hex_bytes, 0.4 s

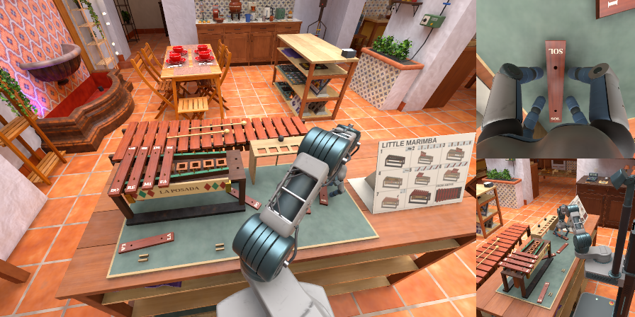R 381 686 554, 0 100 0, -50 0 87, 68, tips 0 -43 158, 43 0 157, 0 44 158, -44 0 158. Base. Head -8 43. Camera 723, 0 68 73, 100 0 0

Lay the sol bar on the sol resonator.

7FE80584D8008008009778008277FF7DD8007FB8007D97FF81C8007FB800800800800800
